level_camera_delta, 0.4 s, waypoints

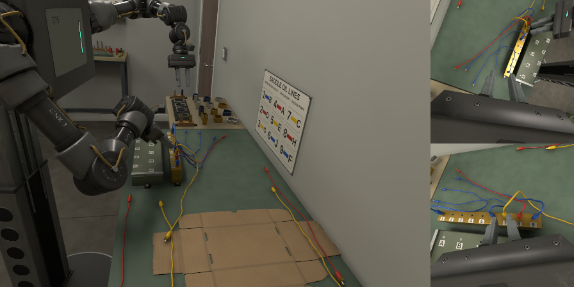R -131 478 934, 62 71 33, 45 2 -89, 19. L -110 313 1183, 15 91 -38, -93 0 -36, 27. Base. Camera 1496, 4 44 90, 100 -9 0

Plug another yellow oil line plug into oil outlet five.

R504474500541514527508 L498499499500501500500
